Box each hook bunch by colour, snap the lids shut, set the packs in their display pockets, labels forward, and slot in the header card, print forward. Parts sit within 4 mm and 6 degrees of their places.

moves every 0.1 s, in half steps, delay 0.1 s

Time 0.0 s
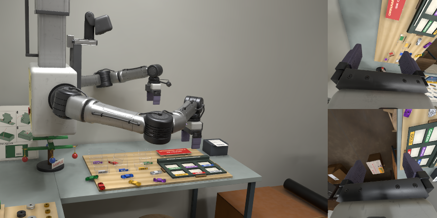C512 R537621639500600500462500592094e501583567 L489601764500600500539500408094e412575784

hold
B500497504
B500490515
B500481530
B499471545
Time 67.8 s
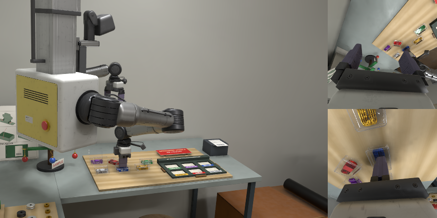C512 R457669686500600500538500408000e516594637 L433601756500600500580500440094e357575735

R446428513500498500500
R416454516
R398484519
R395500522
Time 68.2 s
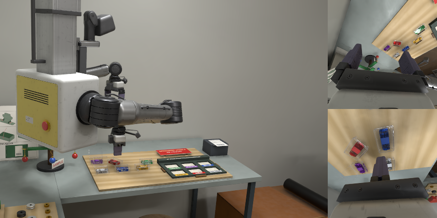C512 R447656688500600500539500408000e511586643 L434601756500600500580500440094e357575735

R408508520
R426508514
R458504508
R485502502500498500500
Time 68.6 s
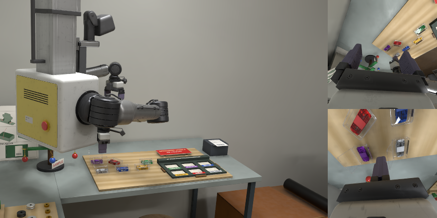C512 R428656692500600500539500408000e497589652 L433601756500600500580500440094e357575735

hold
R503500500500500500500
R500502500
R500518500
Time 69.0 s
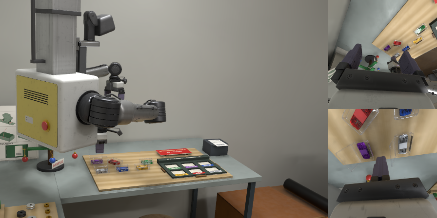C512 R427656692500600500540500408000e495590653 L433601756500600500580500440094e357575735

R503534497
R509528484e508508494
R514510469
R518498462
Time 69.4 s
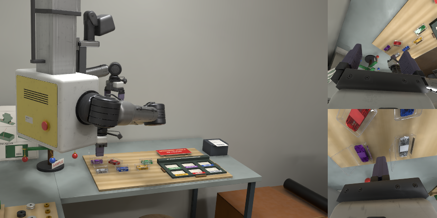C512 R427661691500600500539500408000e495592652 L433601756500600500580500440094e357575735

R517500459
R517506459
R516512461
R516522464
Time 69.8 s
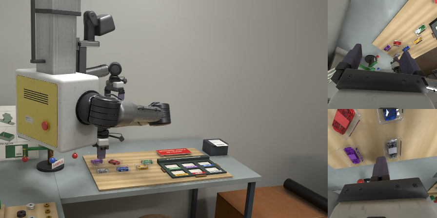C512 R430661683500600500539500408000e501591649 L433601756500600500580500440094e357575735

R512530468
R510536477
R505536486
R502538494
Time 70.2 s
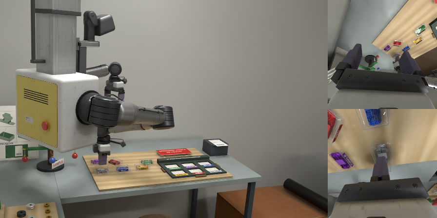C512 R433667677500600500539500408000e504595646 L433601756500600500580500440094e357575735

R501538499
R500526500
hold
hold
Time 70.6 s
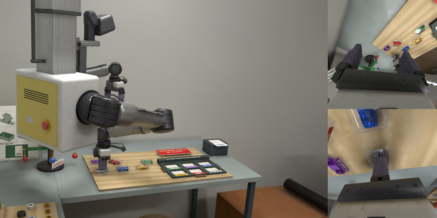C512 R434671676500600500539500408000e504597645 L434601756500600500580500440094e357575735

hold
R500496500
R500470500
R505432497
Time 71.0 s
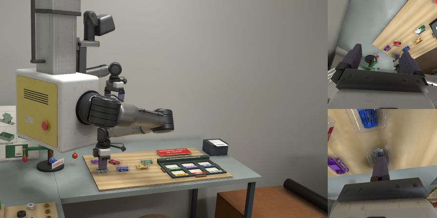C512 R434671676500600500539500408000e504597645 L433601756500600500580500440094e357575735

R518410489e528436496
R542420471
R561444453
R570476445
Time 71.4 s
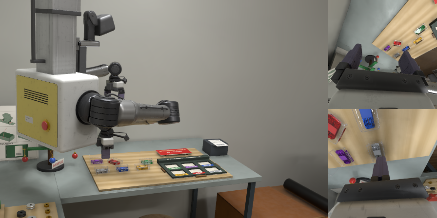C512 R439655672500600500539500408000e510587643 L433601756500600500580500440094e357575735

R564498450
R538506469
hold
hold
